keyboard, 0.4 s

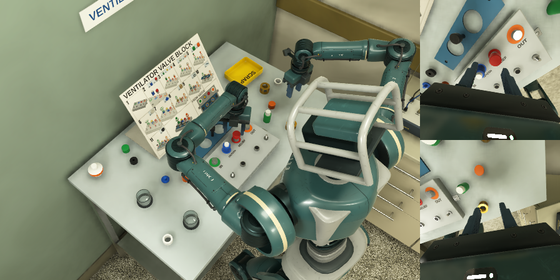R 318 1147 1038, 0 100 1, 75 -1 66, 41. L 83 1192 882, 0 100 -2, 99 -1 -15, 52. Base. Camera 1299, 0 82 58, 100 1 0

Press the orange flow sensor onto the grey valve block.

L> a57 r7 s51 k3 q15
